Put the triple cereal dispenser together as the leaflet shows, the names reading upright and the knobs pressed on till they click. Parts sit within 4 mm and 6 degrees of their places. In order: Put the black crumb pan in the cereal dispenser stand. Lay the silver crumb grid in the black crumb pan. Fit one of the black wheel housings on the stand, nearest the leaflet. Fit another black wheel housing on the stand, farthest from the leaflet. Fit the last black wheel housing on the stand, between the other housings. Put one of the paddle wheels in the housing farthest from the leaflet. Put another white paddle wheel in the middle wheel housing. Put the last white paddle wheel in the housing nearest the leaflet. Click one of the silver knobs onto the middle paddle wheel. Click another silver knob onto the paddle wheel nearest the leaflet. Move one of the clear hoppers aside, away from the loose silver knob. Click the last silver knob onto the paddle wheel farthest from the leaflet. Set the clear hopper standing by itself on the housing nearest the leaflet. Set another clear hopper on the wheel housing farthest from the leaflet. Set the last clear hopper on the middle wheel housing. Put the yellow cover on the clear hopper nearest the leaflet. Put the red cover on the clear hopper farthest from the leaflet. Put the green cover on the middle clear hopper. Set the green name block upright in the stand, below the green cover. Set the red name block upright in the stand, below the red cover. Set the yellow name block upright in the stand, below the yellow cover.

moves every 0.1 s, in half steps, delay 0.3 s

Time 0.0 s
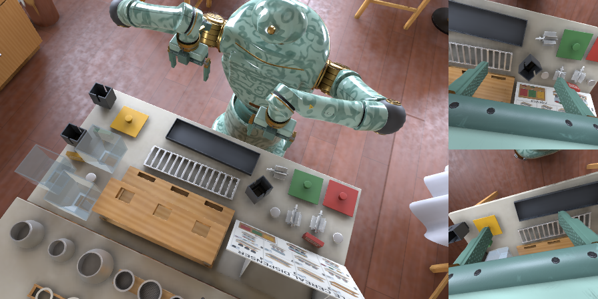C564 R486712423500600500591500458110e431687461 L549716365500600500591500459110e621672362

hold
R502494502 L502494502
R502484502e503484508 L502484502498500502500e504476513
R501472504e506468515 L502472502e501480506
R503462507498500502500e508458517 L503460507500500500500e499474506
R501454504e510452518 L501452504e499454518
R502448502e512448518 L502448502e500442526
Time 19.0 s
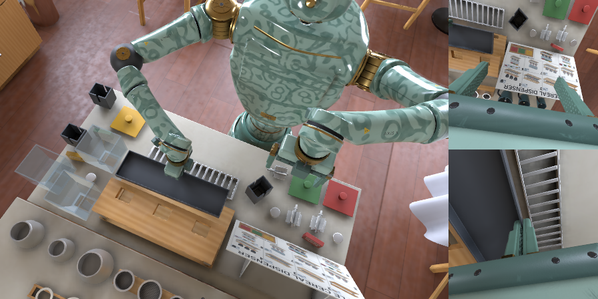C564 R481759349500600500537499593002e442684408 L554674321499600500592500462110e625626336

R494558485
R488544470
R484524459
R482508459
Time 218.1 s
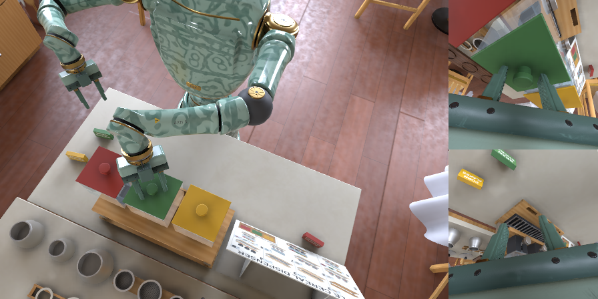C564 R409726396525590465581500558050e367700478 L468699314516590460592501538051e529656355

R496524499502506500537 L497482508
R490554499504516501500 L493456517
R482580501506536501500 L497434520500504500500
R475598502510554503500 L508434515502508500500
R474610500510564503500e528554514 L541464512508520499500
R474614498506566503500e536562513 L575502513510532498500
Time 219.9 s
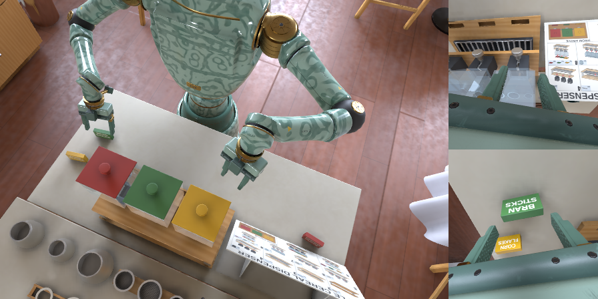C564 R399775396494594466598500481087e381722485 L523709328477595479573502431050e596677364

L600542519493550509500
L593538516493538507500
L573530513495524503500
L549522509
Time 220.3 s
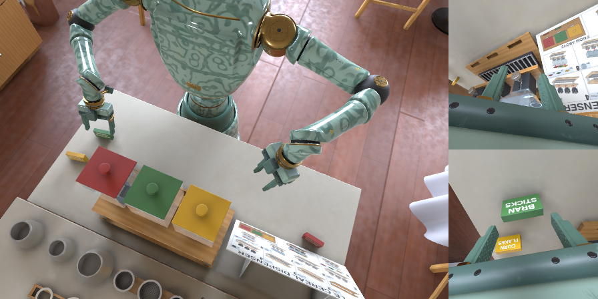C564 R399775396494594466598500481087e381722485 L545720332463592488536502407050e618675385

L525512506500504500500
hold
hold
hold
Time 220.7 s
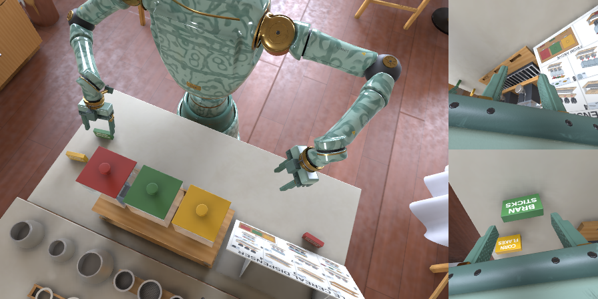C564 R399775396494594467598500481087e382722485 L559726335459591491522500402050e624668397

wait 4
R502518502500502500500
R502536502
R502540502500504500500
R502534502
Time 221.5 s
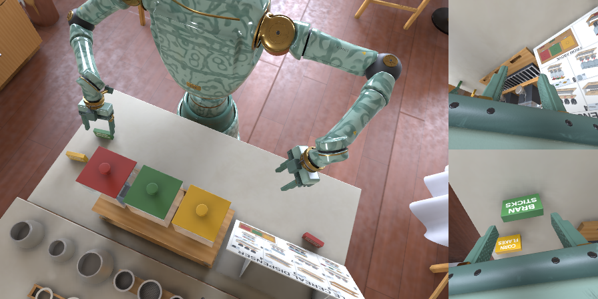C564 R399775396494594467598500481087e381722485 L559726335459591491521500402050e624667398

R500520502
R500506500
R500500500
R500500500500500498460
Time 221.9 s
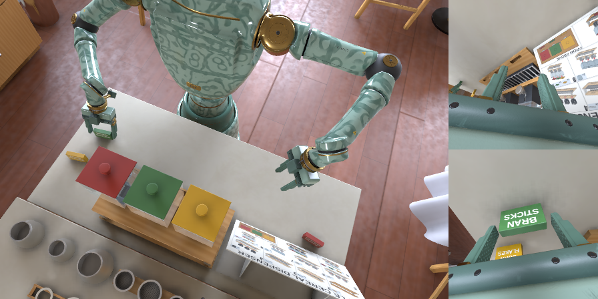C564 R399783397493594467598500479087e384725485 L559726335459591491521500402050e624667398

R500500500500500498460
R500498500498500500460
R500498502500500500490
R500498502500500500490
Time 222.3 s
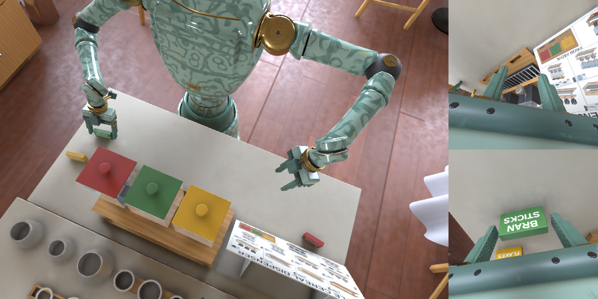C564 R399784397494594467598499479086e385725485 L559726335459591491521500402050e624667398

R500500500500500500490
hold
hold
hold
hold
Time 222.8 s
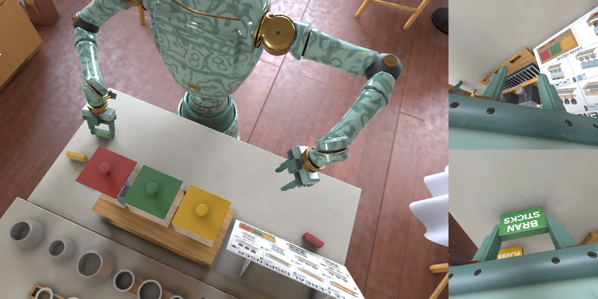C564 R399784397494594467598499479069e385725485 L559726335459591491521500402050e624667398

hold
R504476499
R513456492
R539462471500502500500
R566478451
R582486439500504502500 L500500500
R586490436500506502500
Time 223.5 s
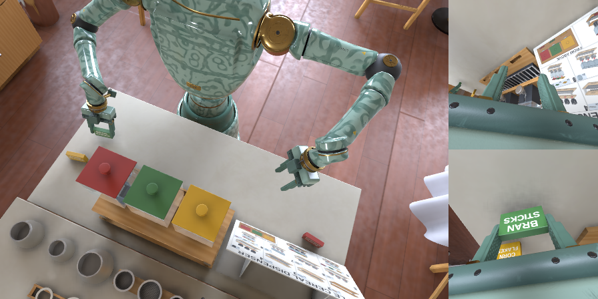C564 R401779396494594467598499479069e384724484 L559726335459591491521500402050e624667398

R588492436500506500500
R588494438498506500500
R588494436498508500500
R588494436500508500500
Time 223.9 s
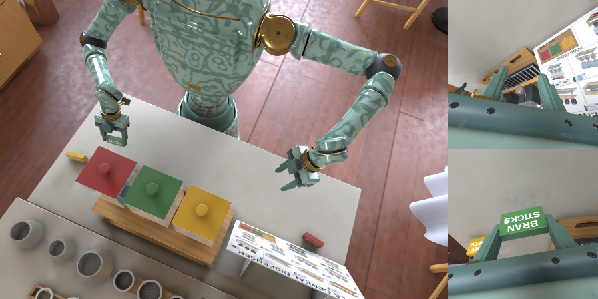C564 R417776384492594467597500476069e394734468 L559726335459591491521500402050e624667398

R588492436500506500500
R588492438498506500500
R588494438498506500500
R588494436498506500500
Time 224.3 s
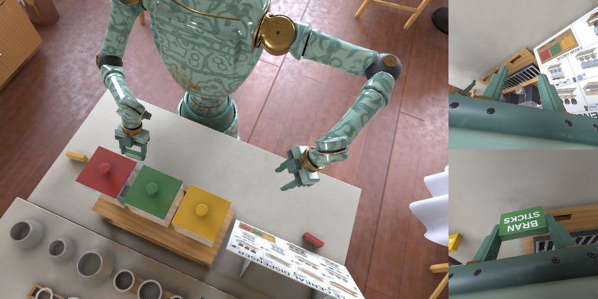C564 R437775370490594468596500471069e410740451 L559726335459591491521500402050e624667398

R588494436498506500500
R588496436498506500500e567464431
R584500440498506498500
R575506446
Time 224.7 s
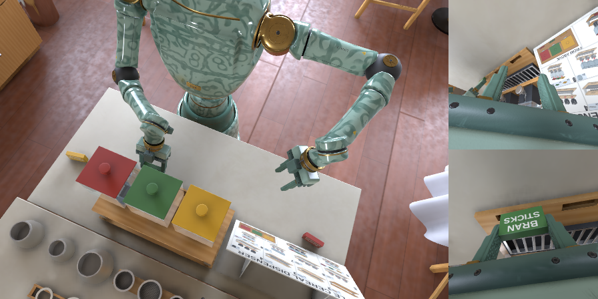C564 R457773356488594468594500466069e427738435 L559726335459591491521500402050e624667398

R550518463
R525526481
R509518493
hold
